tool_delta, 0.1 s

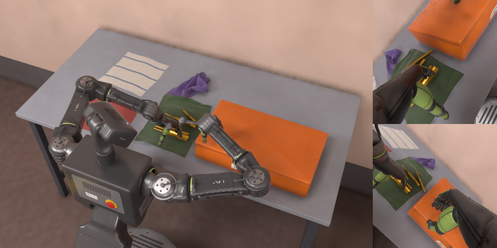R 54 1384 1187, -3 100 1, 21 0 98, 36, tips 15 21 124, 21 73 125, 4 72 126, -12 73 121, -27 75 109. L -107 1504 1274, -9 98 -17, -76 -18 -63, 96, tips 15 12 123, 21 -106 124, 4 -107 125, -12 -107 122, -27 -103 103. Base. Camera 1562, -2 74 67, 100 2 0

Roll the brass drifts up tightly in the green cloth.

R500500500500500500499t500500500m500500500r500501500l500499500 L498492497499497517500t500500500i500499500m500500500r500500500l500498499 B500500500
